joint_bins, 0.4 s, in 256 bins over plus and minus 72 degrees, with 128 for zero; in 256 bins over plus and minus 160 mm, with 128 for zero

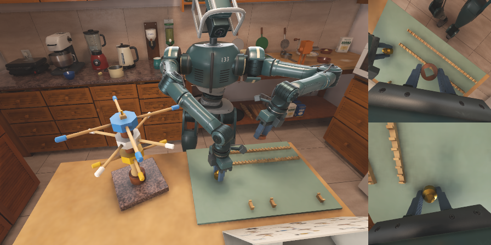R joints 94 -9 -124 51 -64 67 -61, 533 49 26, 0 0 -100, 91 42 0, 33. L joints 93 62 -89 114 -78 83 -92, 404 220 150, -4 -23 -97, -59 79 -17, 40. Torso joints 437. Base. Camera 1078 -3 655, -82 -13 -56, -13 99 -3

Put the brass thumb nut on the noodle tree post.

131 129 129 130 129 130 129 1 128 128 128 128 128 128 128 70 128 128 128 128
